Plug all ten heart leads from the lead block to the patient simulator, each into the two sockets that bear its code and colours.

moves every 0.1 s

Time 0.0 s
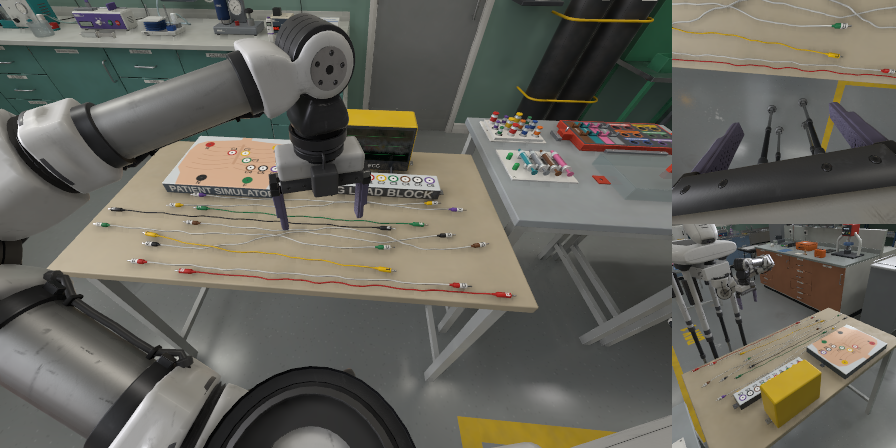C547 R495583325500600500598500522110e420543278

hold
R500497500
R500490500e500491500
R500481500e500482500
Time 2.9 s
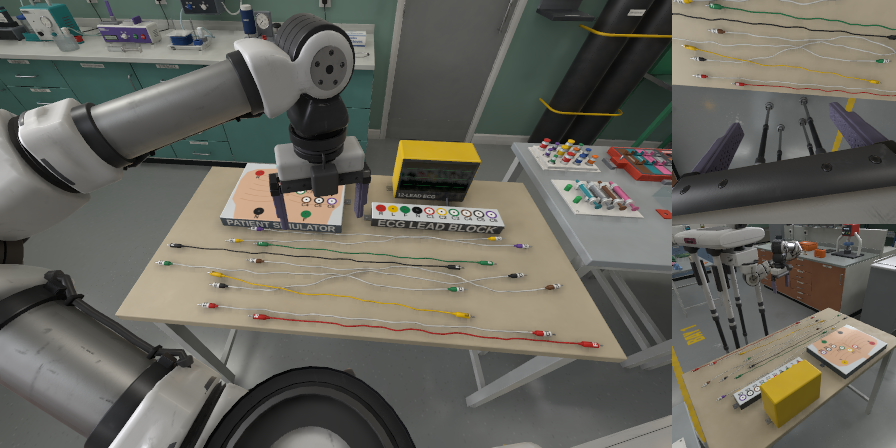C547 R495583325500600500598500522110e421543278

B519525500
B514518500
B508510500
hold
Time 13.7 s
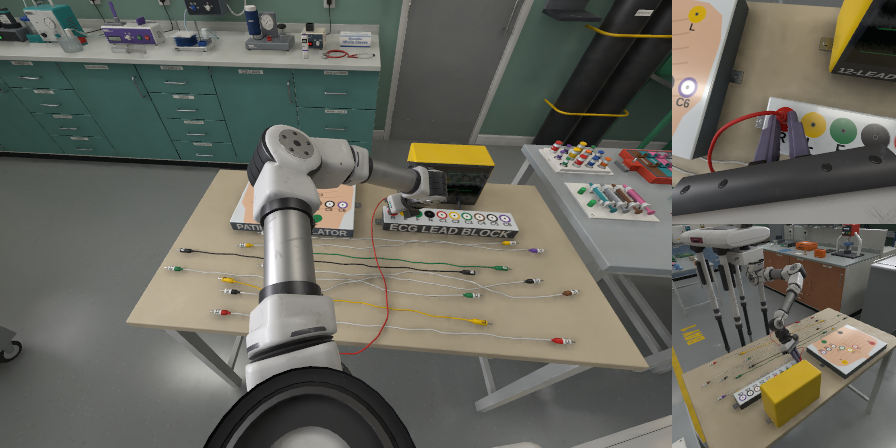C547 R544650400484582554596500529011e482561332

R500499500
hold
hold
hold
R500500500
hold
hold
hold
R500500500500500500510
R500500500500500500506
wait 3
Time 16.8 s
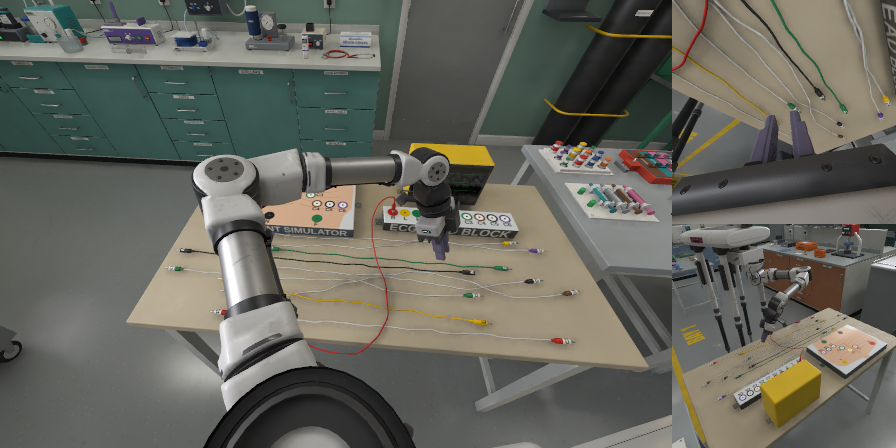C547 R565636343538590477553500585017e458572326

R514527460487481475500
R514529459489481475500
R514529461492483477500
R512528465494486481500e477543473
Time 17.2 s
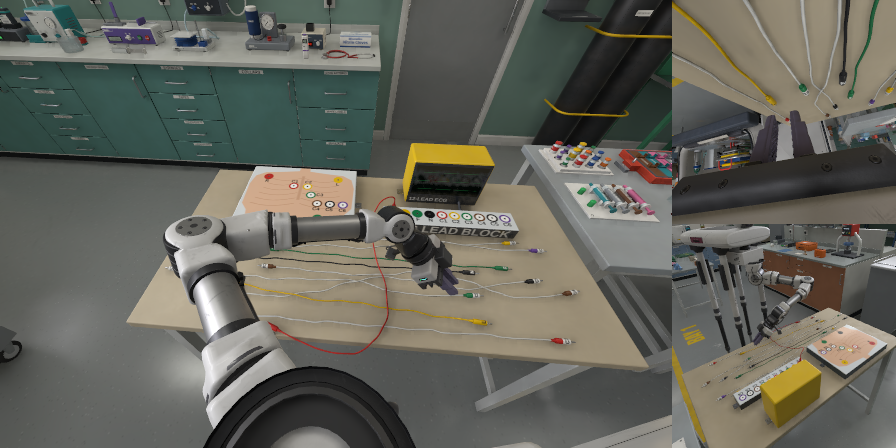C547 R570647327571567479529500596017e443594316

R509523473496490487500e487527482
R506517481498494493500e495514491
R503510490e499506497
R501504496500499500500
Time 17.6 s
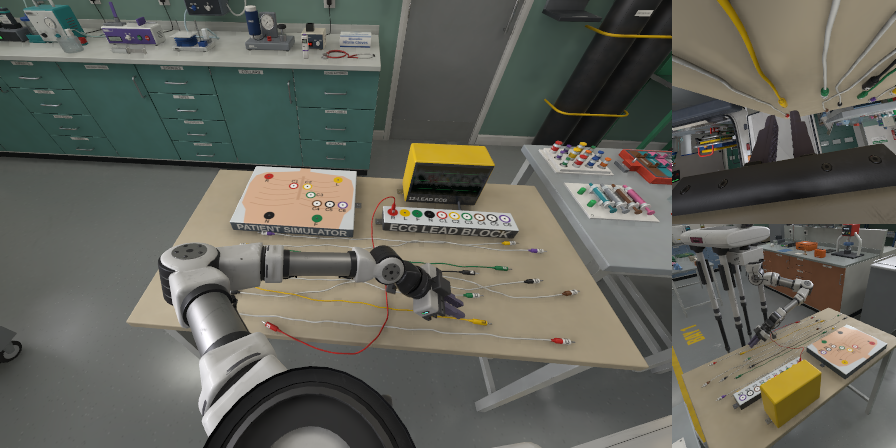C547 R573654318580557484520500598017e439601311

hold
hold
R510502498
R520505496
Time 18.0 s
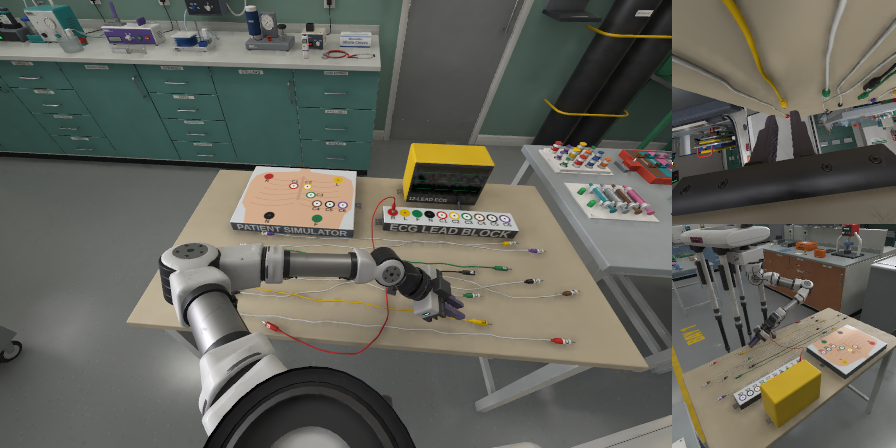C547 R574655318580557484519500598017e440601312

R529509494500499500500
R530512494
R524515495500499500500
R514516497
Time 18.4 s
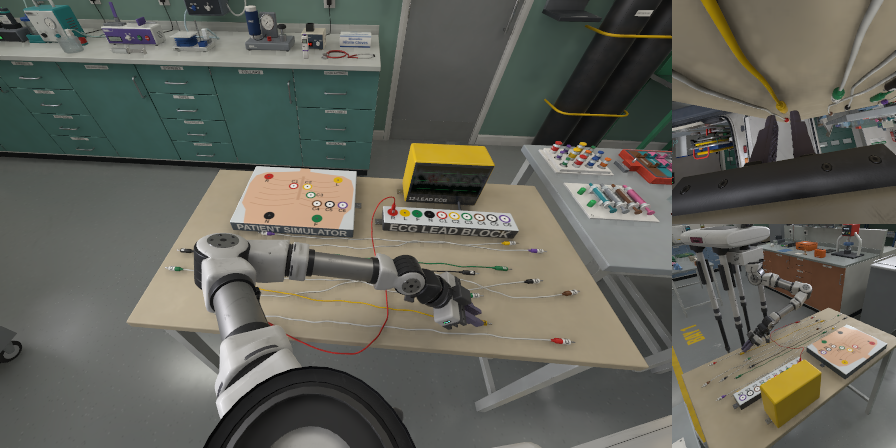C547 R585659315580557485519500598017e451603319

R506513500
R502508500500500500483
R500504500
hold
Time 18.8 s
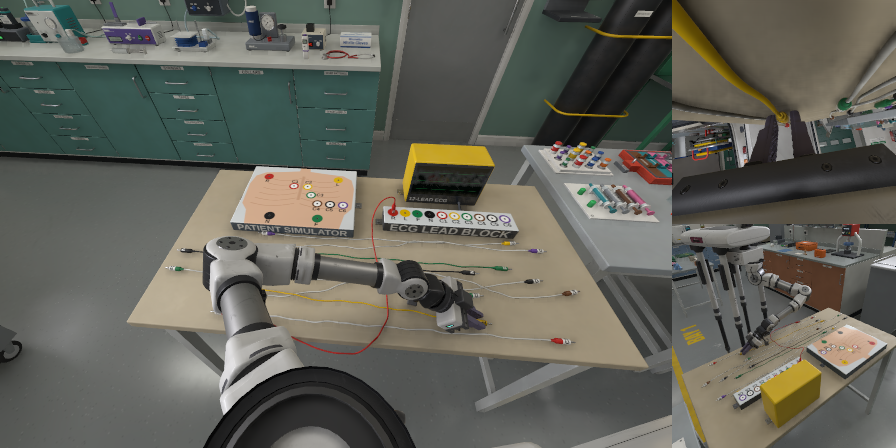C547 R587662315581557485518500598017e452606319

hold
hold
hold
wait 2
R500495500499500502500
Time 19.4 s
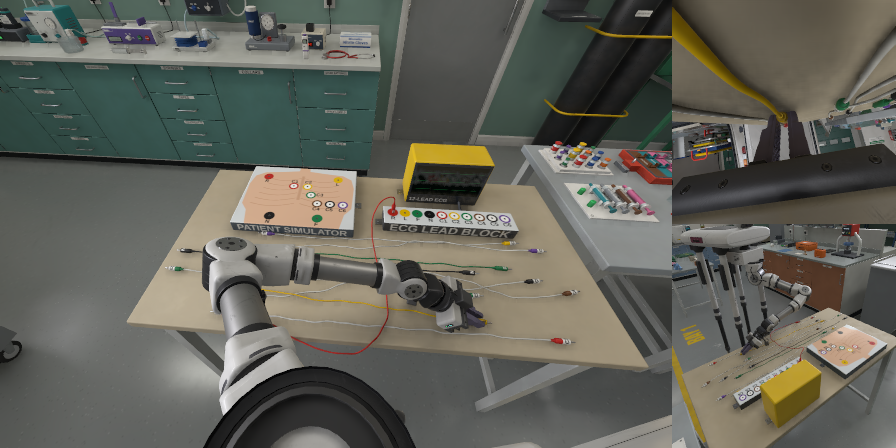C547 R587662316581557486518499598011e452606319

R498485503500501504500
R496468511502505508500
R492457518503509513500
R489454528505512518500
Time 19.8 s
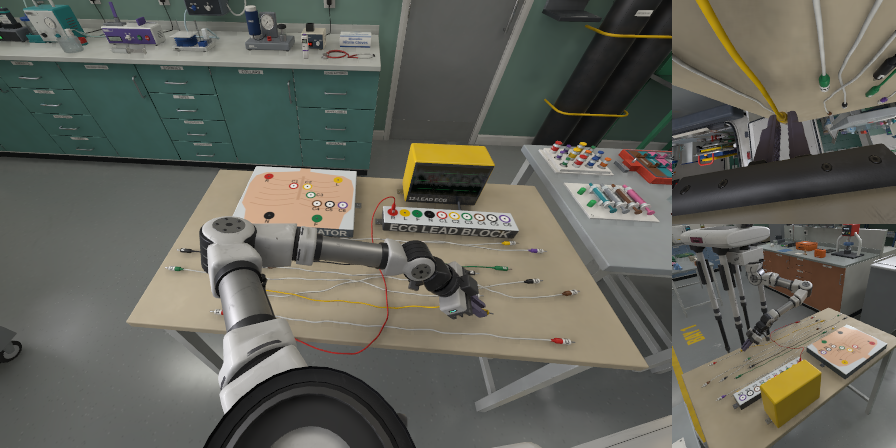C547 R585652320574565483523500597011e454594323

R486457535506515521500
R484464541508517522500
R483470543510517522500
R483476545512517523500
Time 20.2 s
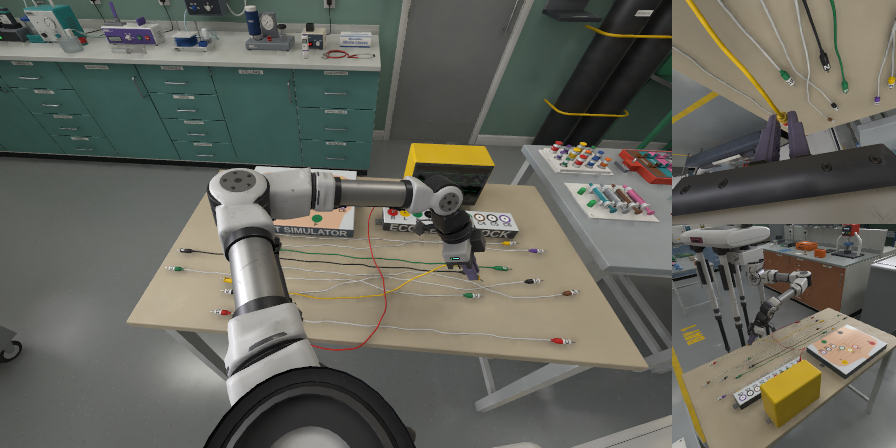C547 R580638333550583477541500591011e464574329

R482479546513517523500
R482481547515518522500
R481483548516518521500
R481486549518518520500
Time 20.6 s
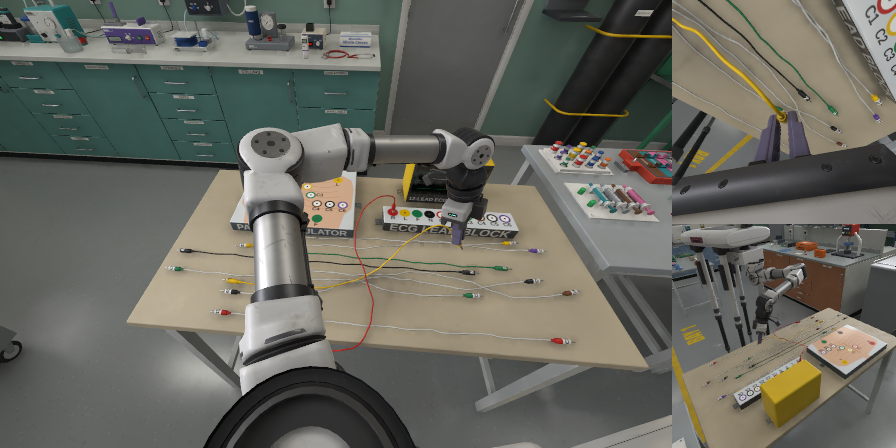C547 R572628354514598488565500576011e479559332

R480488550519518519500
R479491552521518517500
R479493554522518516500
R478497555522517514500
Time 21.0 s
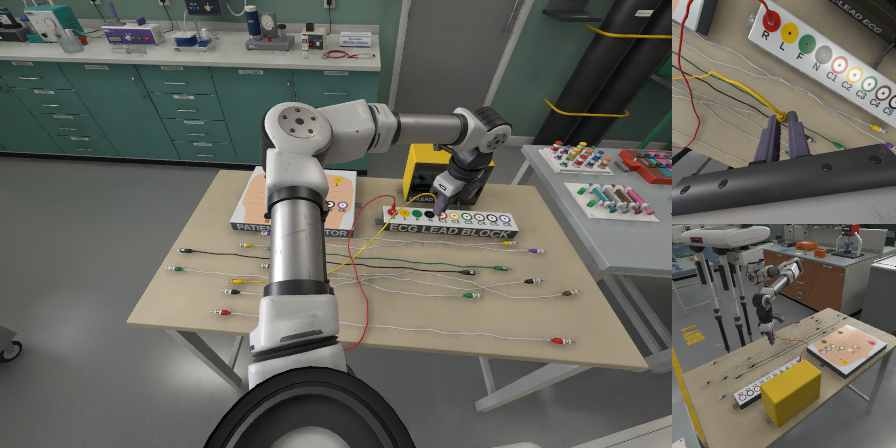C547 R564623374490598514582500558011e487551331

R478502556522517513500
R479517553522516511500
R482533547520515509500
R487544532516512506500
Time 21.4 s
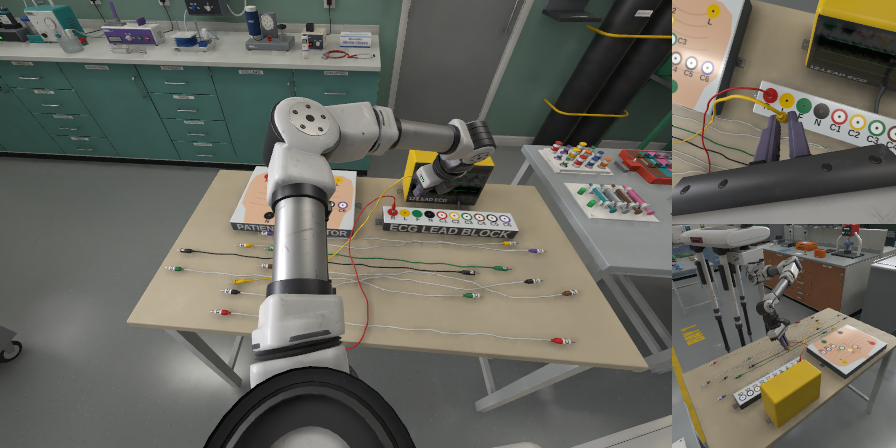C547 R556626392481589541591501540011e489551331

R493547519511510503500
R497538508506506501500
R498527504
R499513502
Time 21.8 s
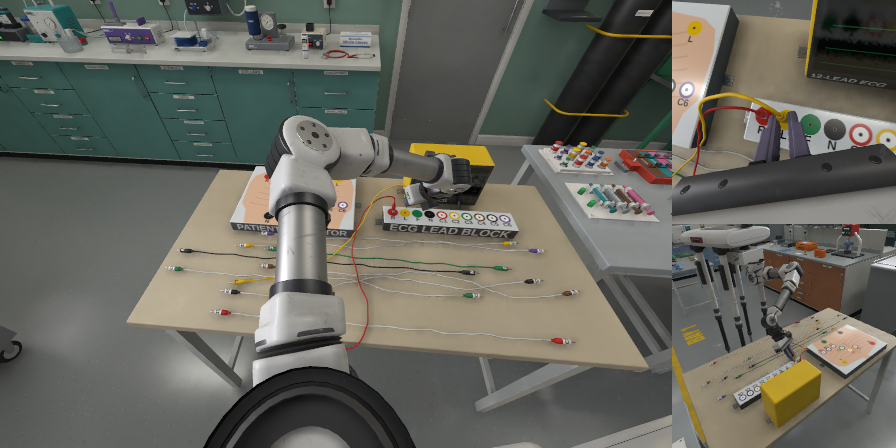C547 R554642399483582554596500529011e489558333

hold
hold
hold
R500501500
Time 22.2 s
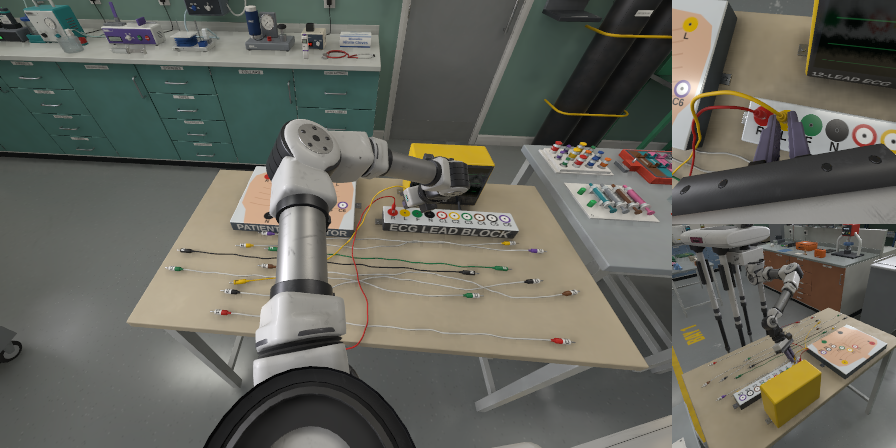C547 R553644400483583554596500529011e489559333

R500505500
R499509500
R499512500
R500514500
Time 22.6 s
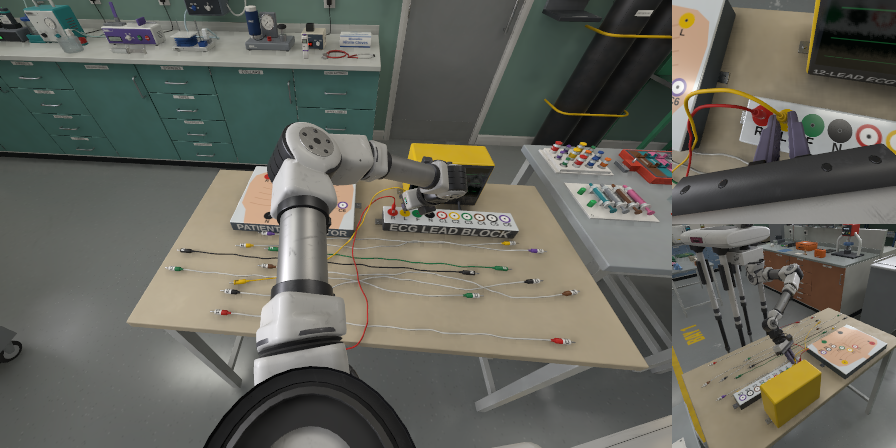C547 R553647400483582554596500530011e489560333

R501518499
R500521500
R500519500
hold
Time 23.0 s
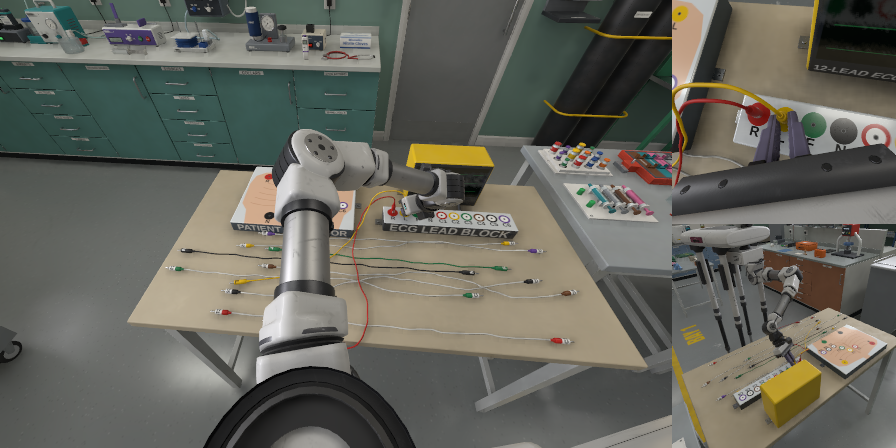C547 R554651400483581555596500530011e490563335

R499508500
R499501500
R499499500
hold
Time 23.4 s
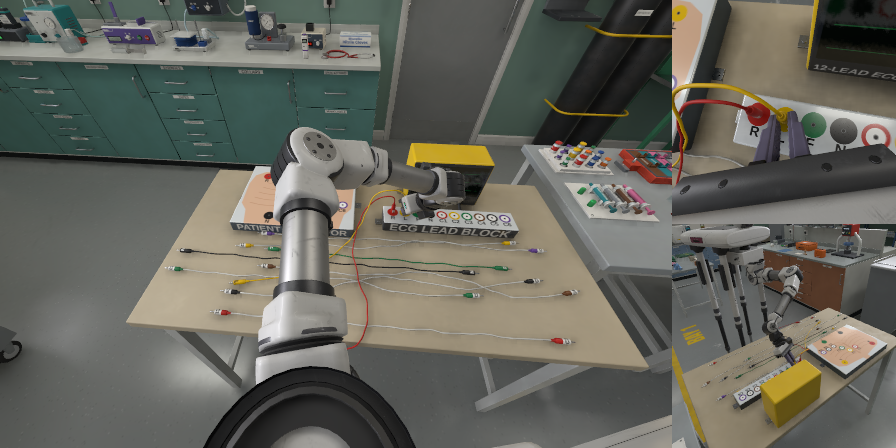C547 R553650400483582554596500529011e489562334

hold
R500499500500500500510
R500499500500500500506
hold
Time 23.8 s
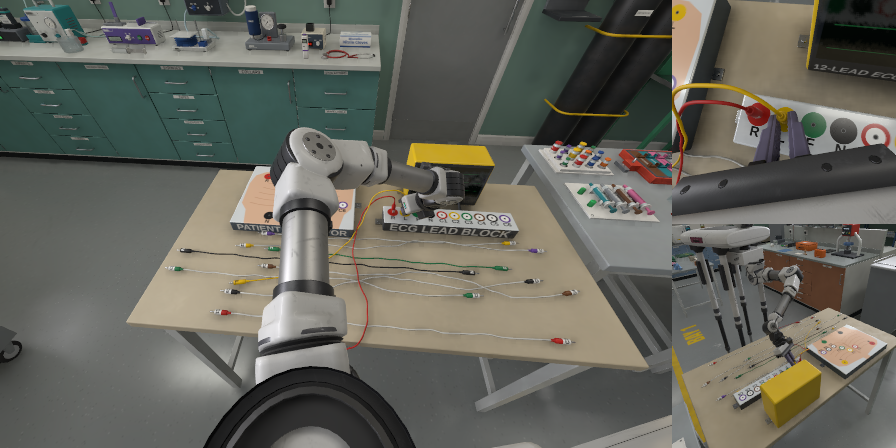C547 R553650400483582554596500529014e489562334

hold
hold
R500500499
R501496497
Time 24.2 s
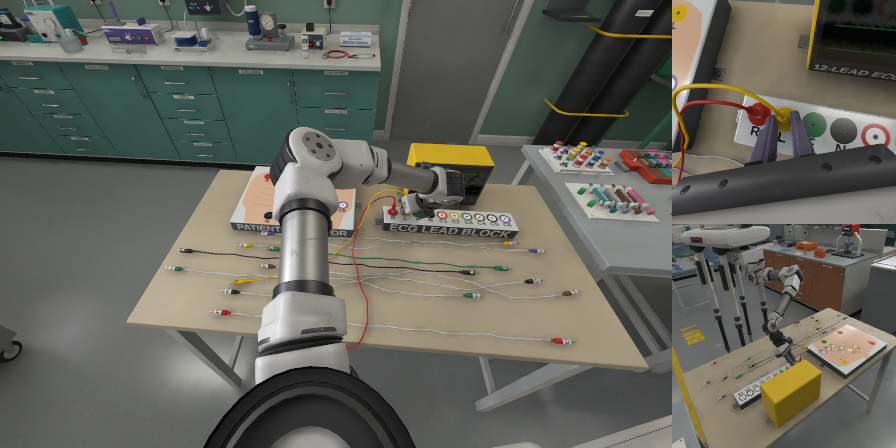C547 R553650400483582554596500529017e489562334

R502488492
R506475484497498499500
R509462475492494498500
R515458468485489494500
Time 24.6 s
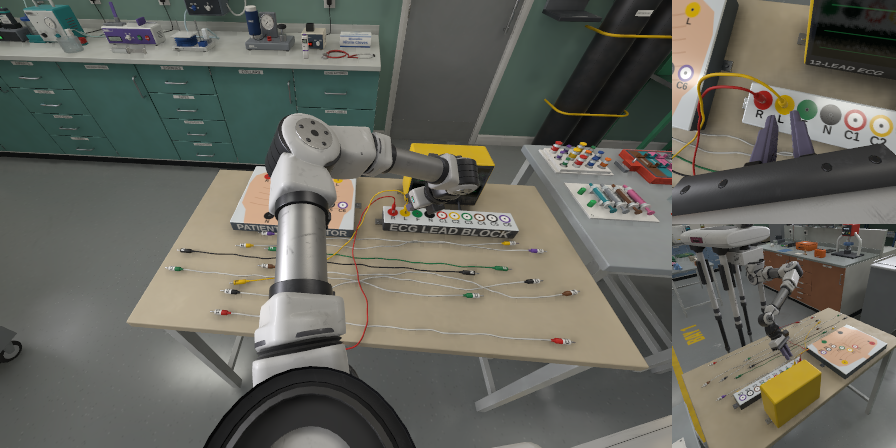C547 R556639392483586548594500534017e489556332

R521461465478484491500
R527472466474480487500
R534484467472479485500
R536496470472478482500
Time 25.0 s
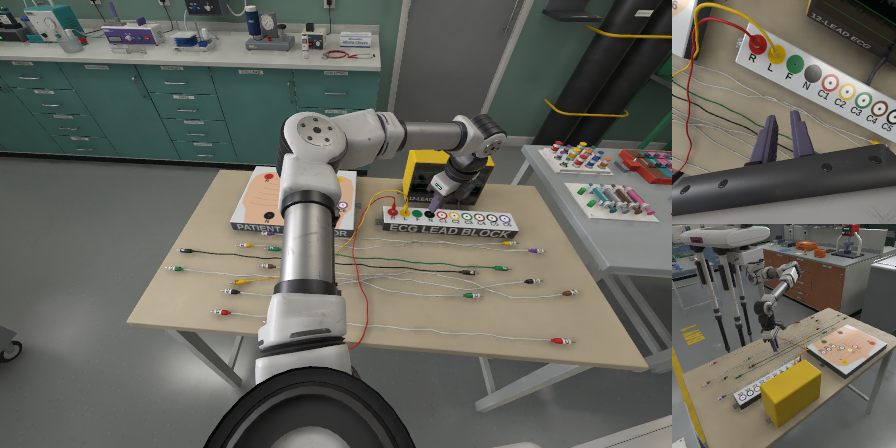C547 R566629381490598517583499556017e491556333

R537503473474478480500
R535510476476478478500
R533514477478478476500
R531518478480477474500
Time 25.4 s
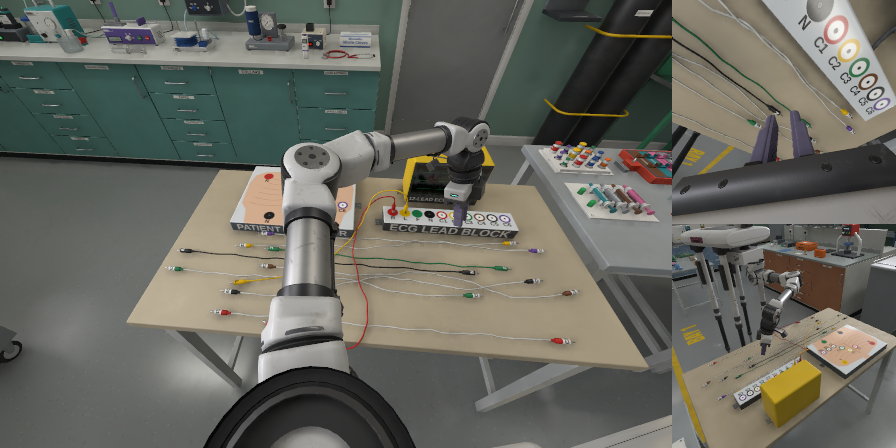C547 R580632370520597484562500578017e490569335

R530521479483477473500
R530525480485477472500
R529528481488477471500
R527530482491479473500
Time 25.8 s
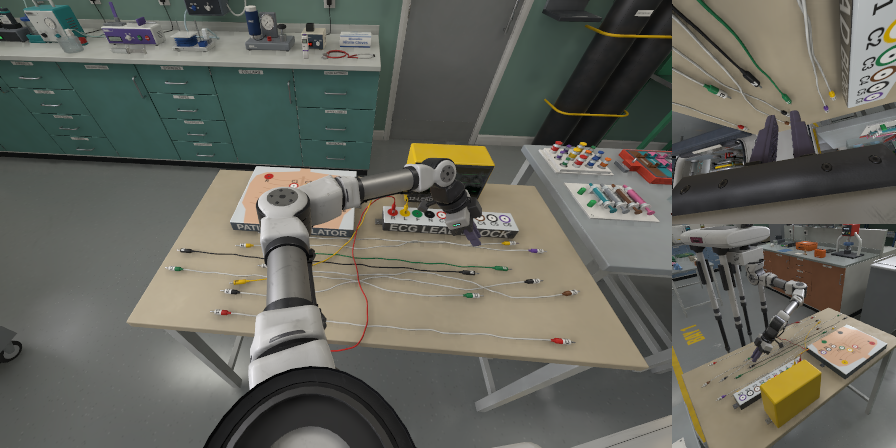C547 R594644361564574479531500595017e478589333

R523531483494482476500
R519527486496486482500
R513522490498490490500
R508513494499495496500
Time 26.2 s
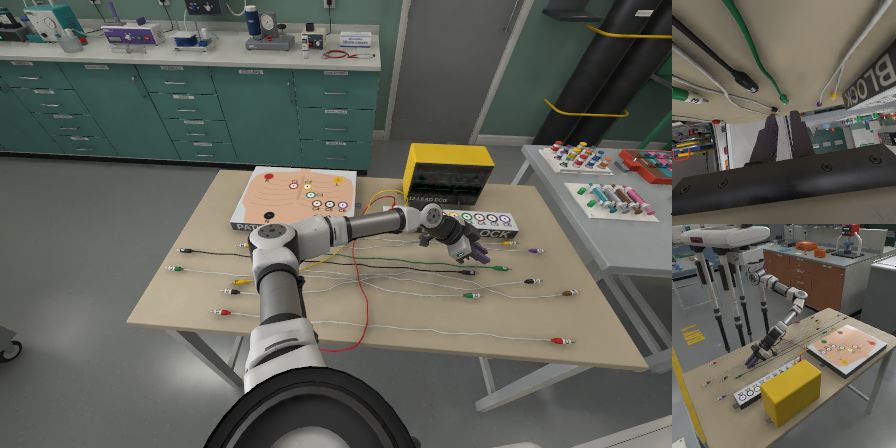C547 R601654355581558489514500599017e471606327

R503507498500498499500
hold
R500500500
hold
R501500499
R509502499
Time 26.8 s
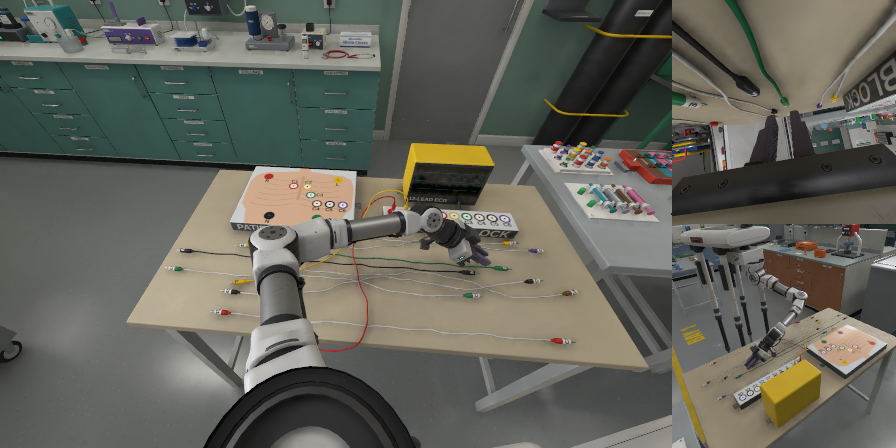C547 R602655355581557489513500599017e471607327

R519505498500499500500
R529510497
R531514497500499500500
R524516497500499500500
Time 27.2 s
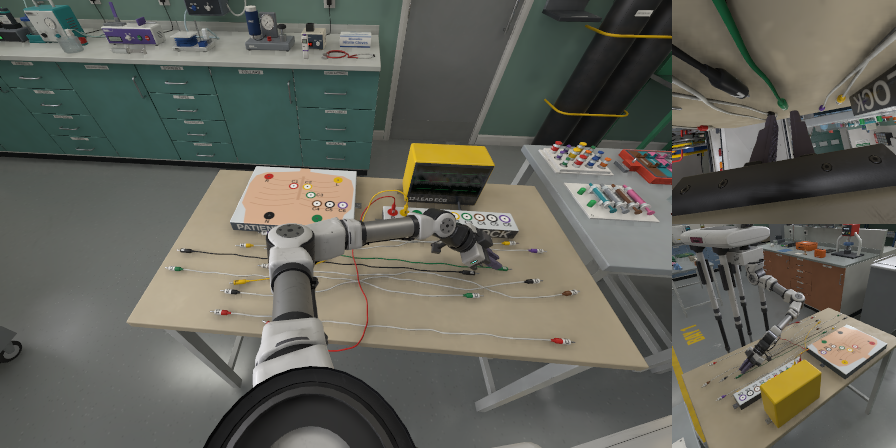C547 R611658354581557490512500599017e480608329

R514517499
R506513500
R502508500500500500483
R500504500
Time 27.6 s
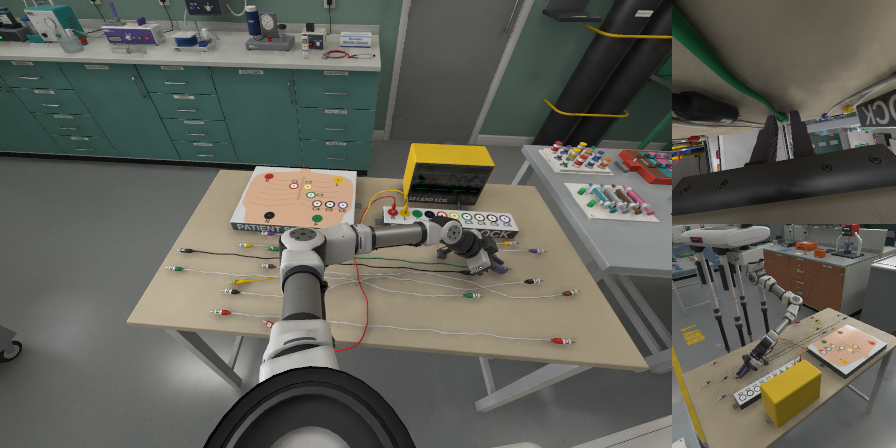C547 R615663354582557491511500599017e484611329

hold
hold
hold
hold
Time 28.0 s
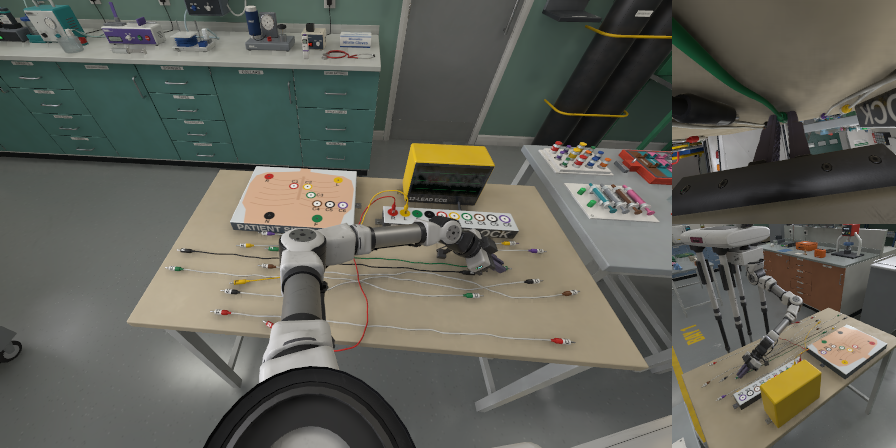C547 R615663354582557491511500599011e484611329

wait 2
R499495499500500502500
R497485501500501504500
R492469506501506510500
R486459511503511516500
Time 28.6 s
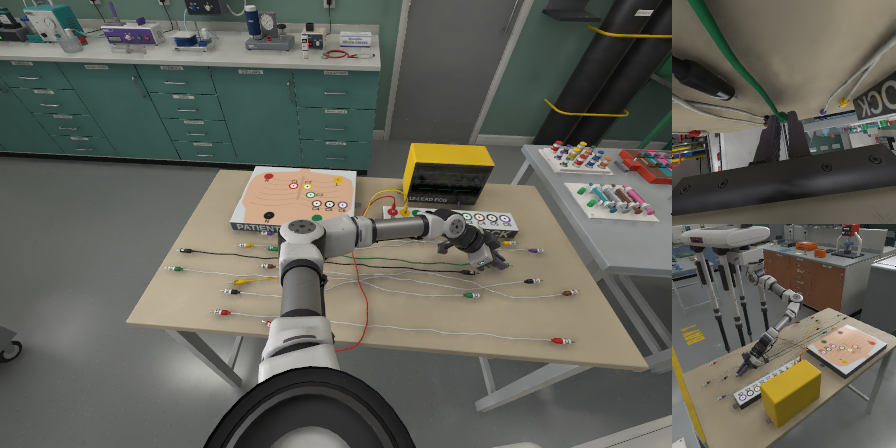C547 R614659354580560490512500599011e484604331

R480457517505516522500
R475462520507518525500
R471469524509520526500
R469474525511520526500
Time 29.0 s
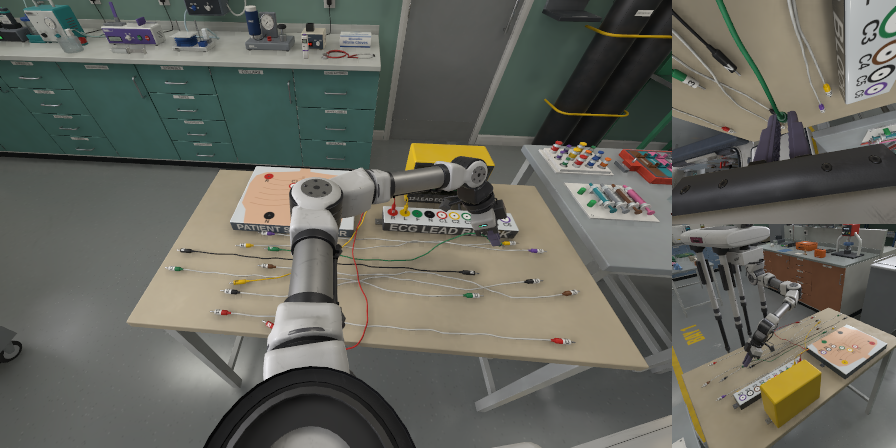C547 R604642363550584481536499593011e493583335

R468480526512521525500
R467483528515521525500
R467485529517521524500
R466486529519521523500
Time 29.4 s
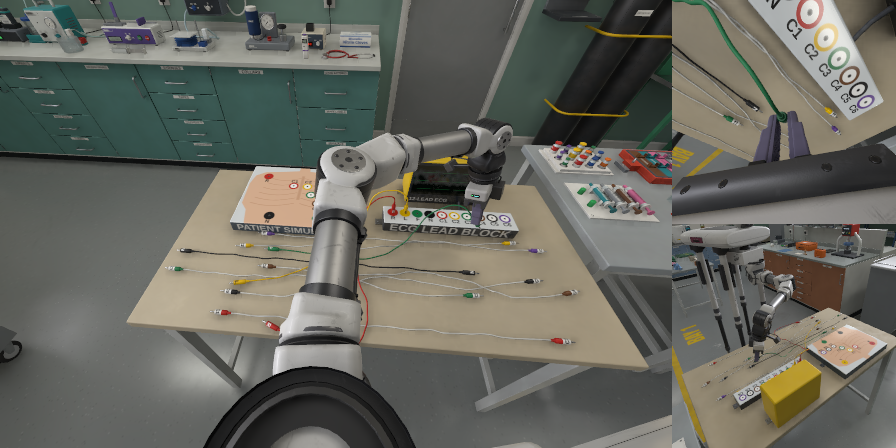C547 R591633374514598490561499579011e505569335

R466486529520521521500
R465486530521520520500
R465486531522520518500
R463489532523520516500
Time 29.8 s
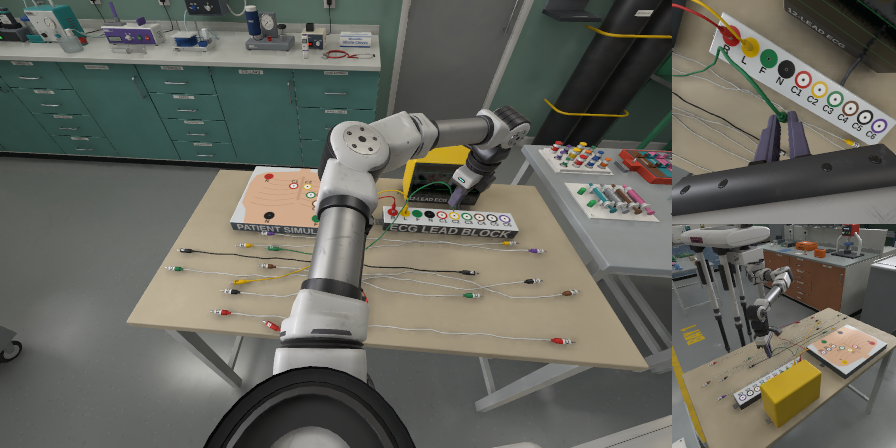C547 R577627386487598518581500558011e506558333

R464503532523520513500
R467520530522519510500
R477535521517515507500
R488540512512511504500
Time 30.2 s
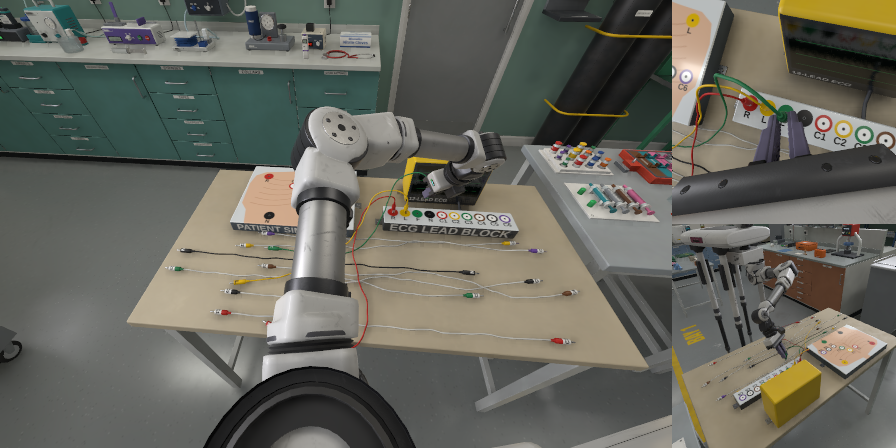C547 R564633398482586548594500535011e497554332

R496535504506506502500
R497524502
R499512501
hold
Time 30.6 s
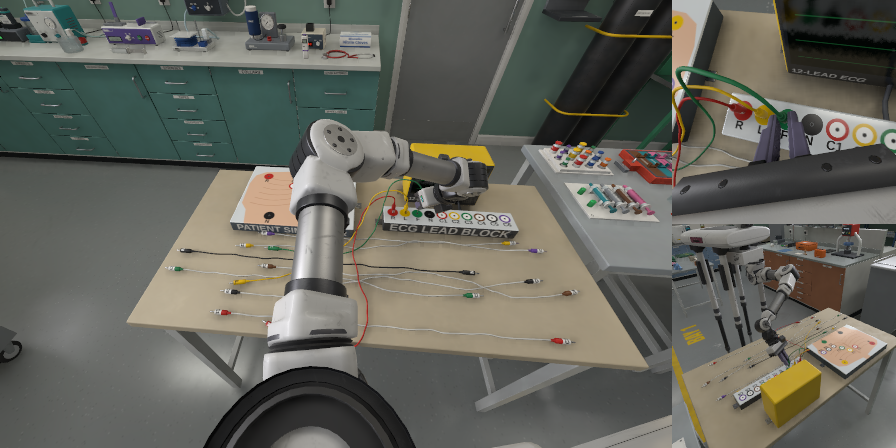C547 R563644399483582554595500530011e497559333

hold
hold
R500504500
R500508500
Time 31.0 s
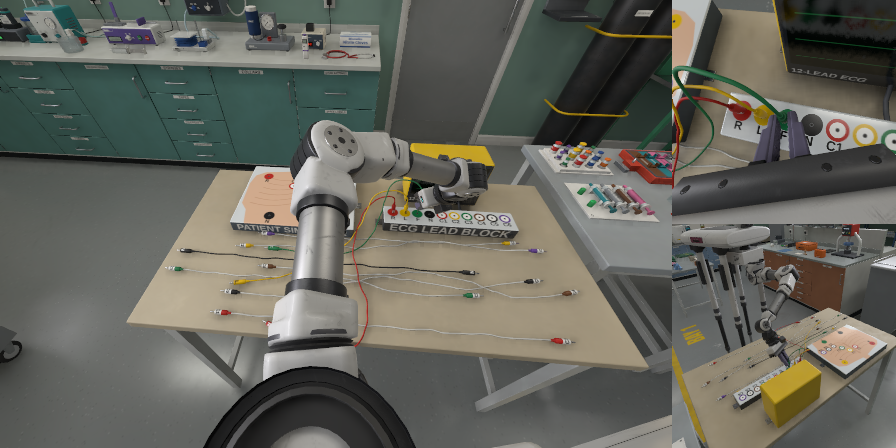C547 R563644399483583554595500530011e497559334

R500513500
R500515500
R500518500
R500520500500500500500
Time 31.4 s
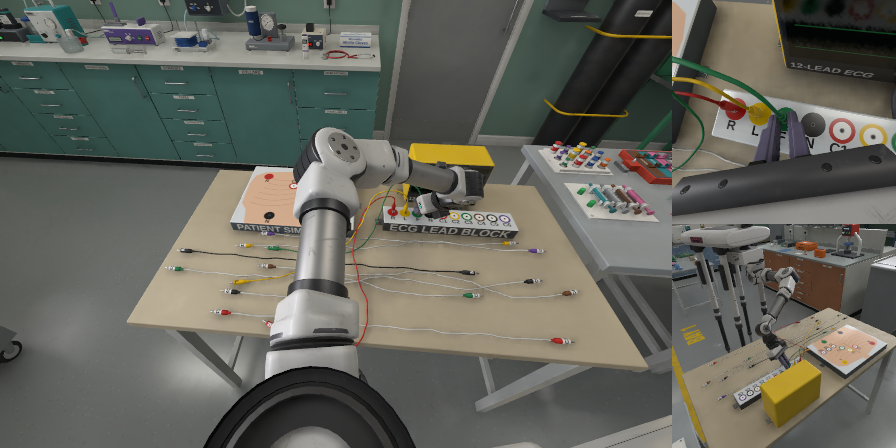C547 R563650399483582554595500530011e498563334

R500518500
hold
R499507500
R499500500
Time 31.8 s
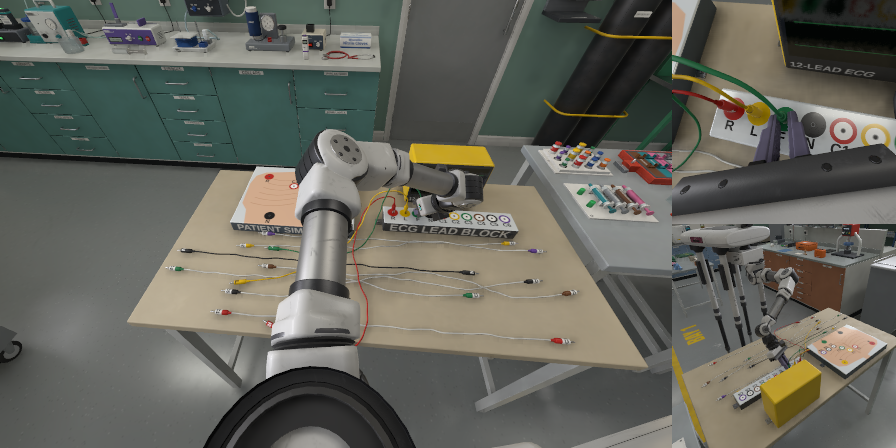C547 R563650399483582555595500530011e499563335

R499498500
hold
hold
R500498500500500500510
R500498500500500500506
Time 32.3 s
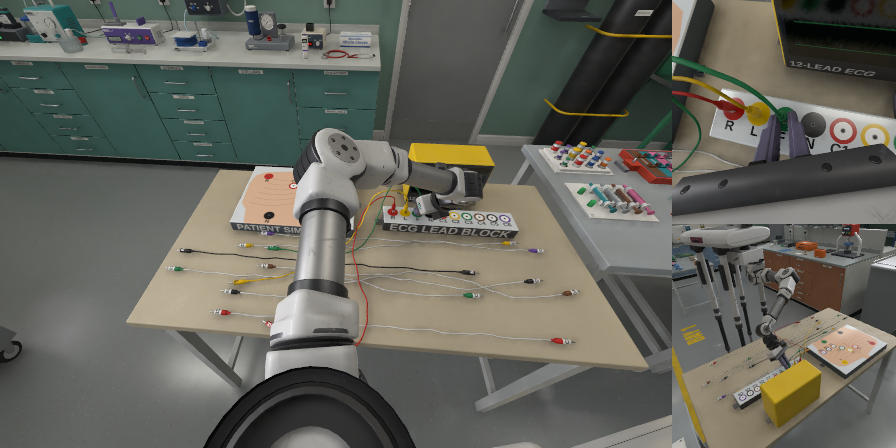C547 R563650399483582554596500530011e498563334

hold
hold
hold
hold
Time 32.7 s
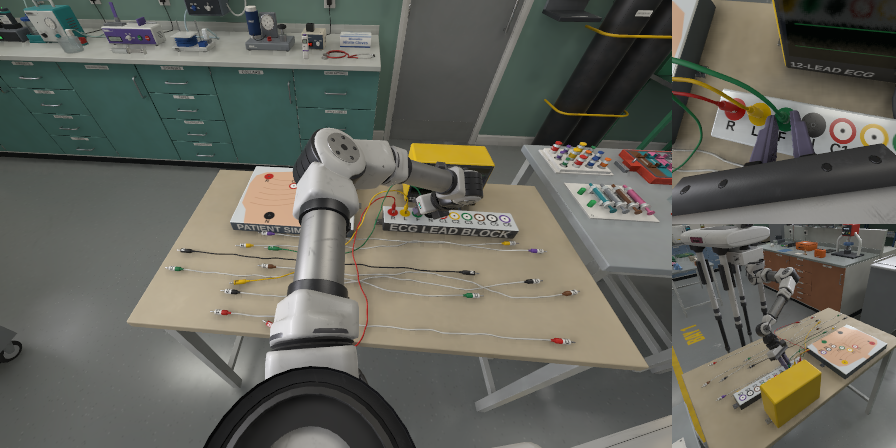C547 R563649399483582554595500530017e498563334

R501497497
R502489492
R505476484497498499500
R508465475492494497500
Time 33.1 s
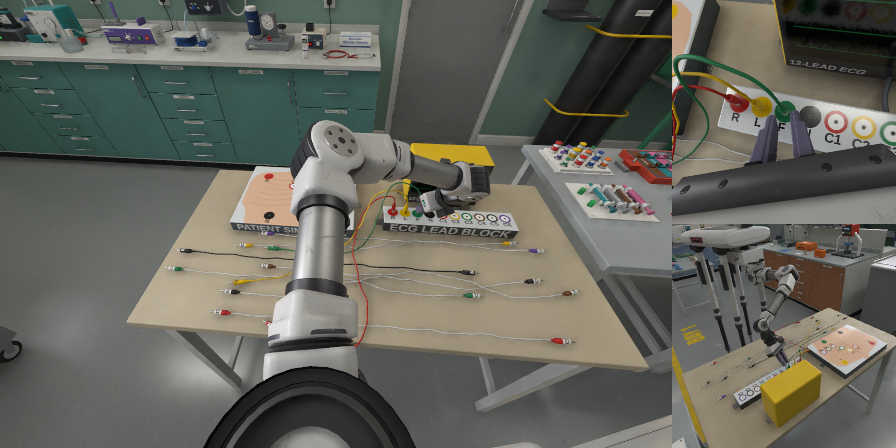C547 R564645396483583553595500530017e497559333

R510461469485489494500
R511464465478484491500
R511472464473481488500
R512481463472479485500
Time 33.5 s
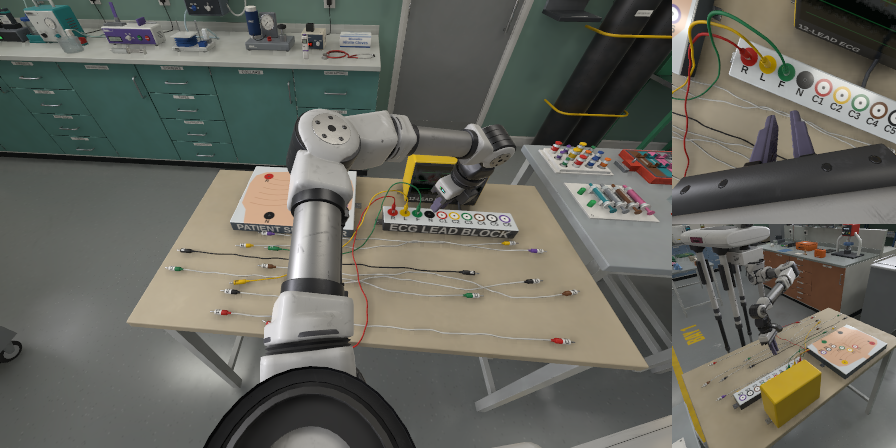C547 R568631383486595526587499549017e496555332

R512489463473478482500
R511494463474478480500e475516502
R510501466476478477500
R510509468478477476500
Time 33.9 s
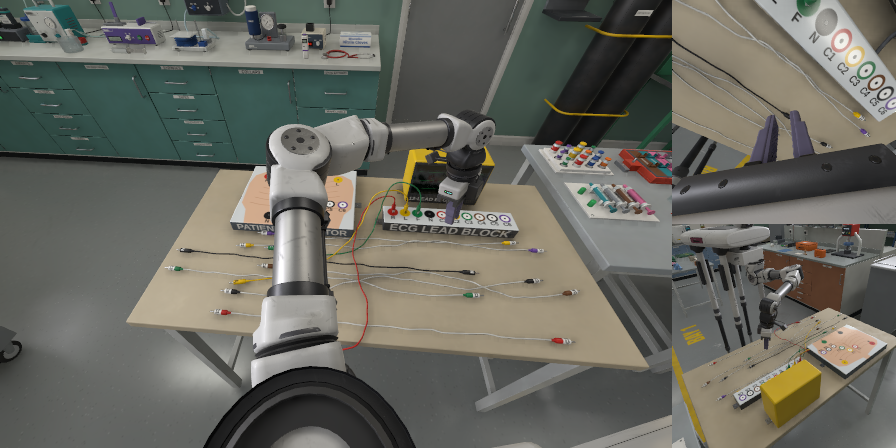C547 R574629367515598488565499576017e486560333

R509517472480477474500
R507523476482477473500
R505529480484477472500
R504533483486477471500
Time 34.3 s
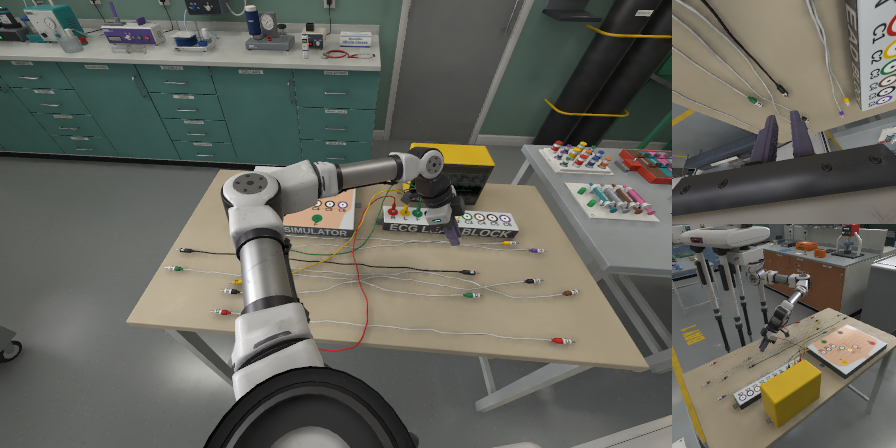C547 R577639357555581478538500592017e467579330

R503535486490479473500
R502535489493482476500
R502531491496486483500
R502524494498490490500
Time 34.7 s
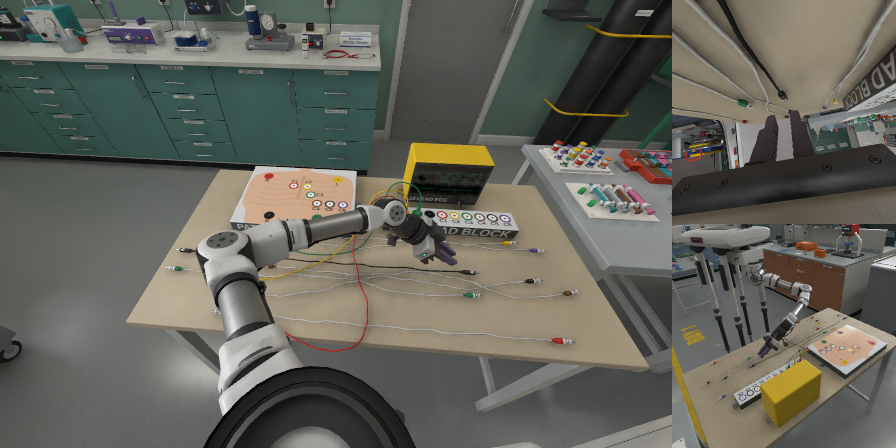C547 R578652352580559487515500599017e452603319

R501514496500494496500
R500507499
hold
hold
hold
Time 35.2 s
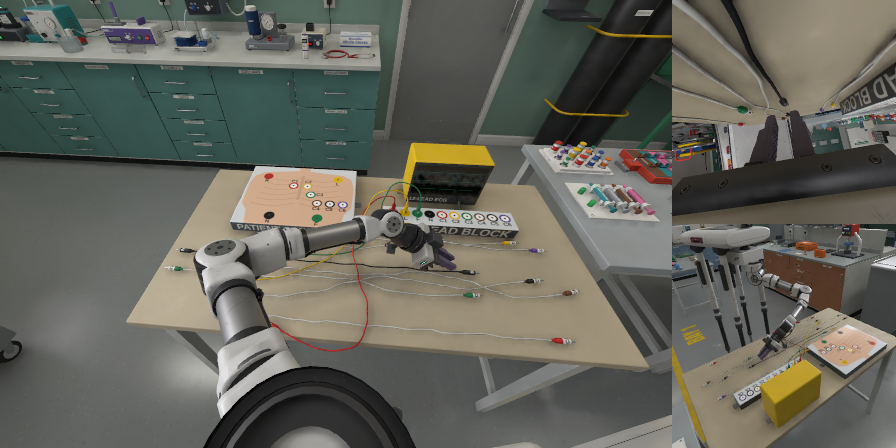C547 R578654351581557490512500599017e450606317

R509502499
R519504497499499500500
R528509496499498500500
R530512496
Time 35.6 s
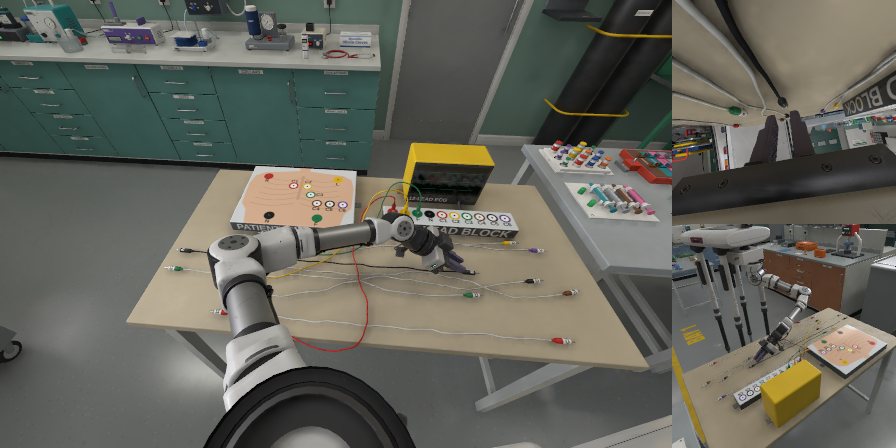C547 R586657350582557491510500599017e455606320

R523515497500498500500
R513515498
R505512500
R502508500500500500483
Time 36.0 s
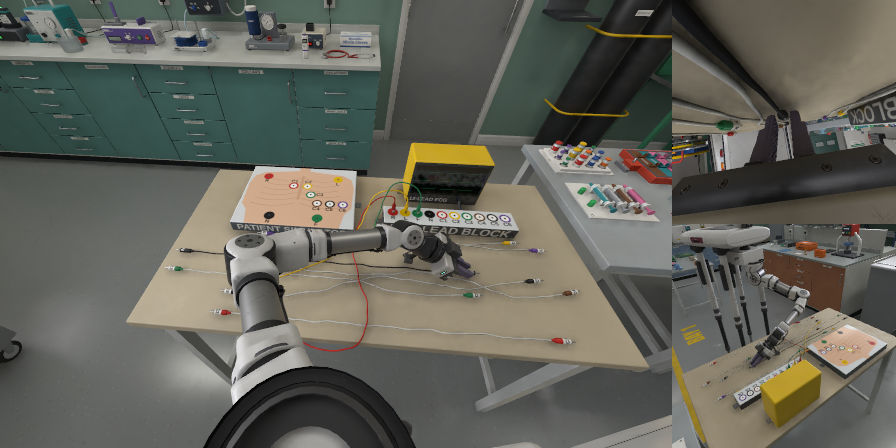C547 R591662350582557492509500600017e461608322

hold
hold
hold
hold
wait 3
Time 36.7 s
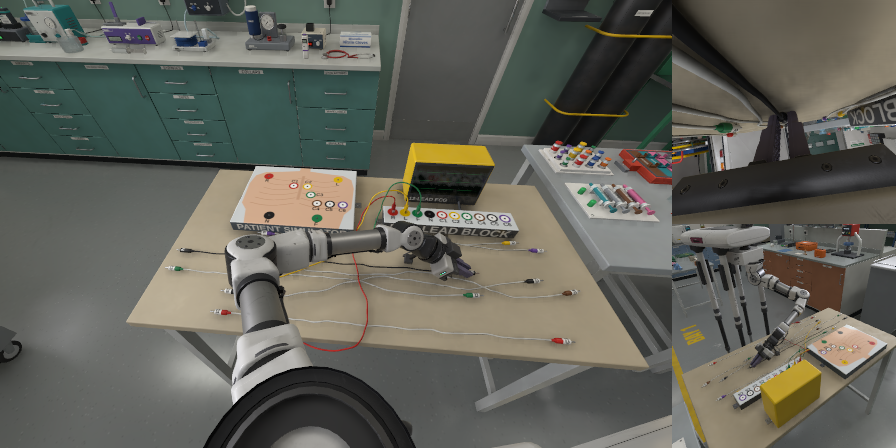C547 R591662350582557492509500600011e461609322

R500493500500500502500
R500482501501501504500
R499465503502506510500
R498455503503512516500
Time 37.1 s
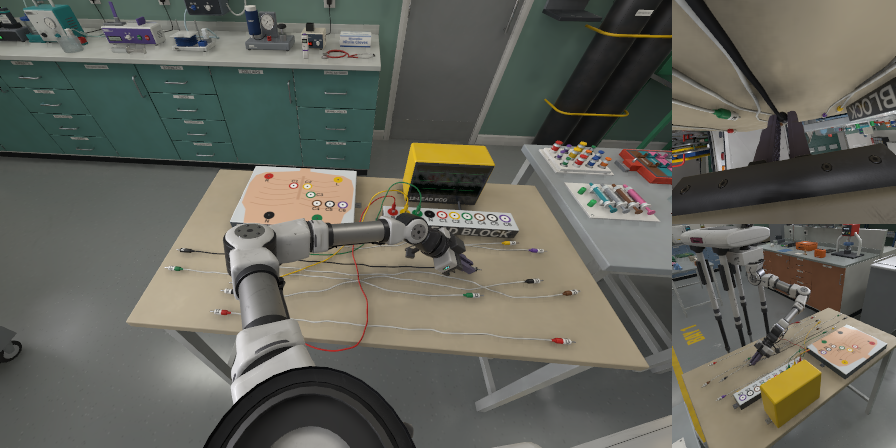C547 R591656351578562491512500599011e462601325

R498449504504516522500
R498450505506518525500
R497451509508520526500
R495455514510521526500
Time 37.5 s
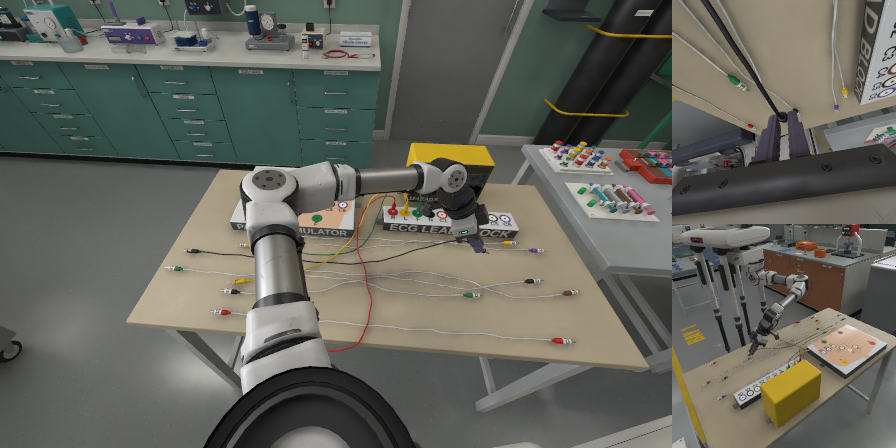C547 R590636354550584482535500594011e476576333

R492463521512521525500
R490471528515521524500
R487481535517521524500
R485488540518521523500
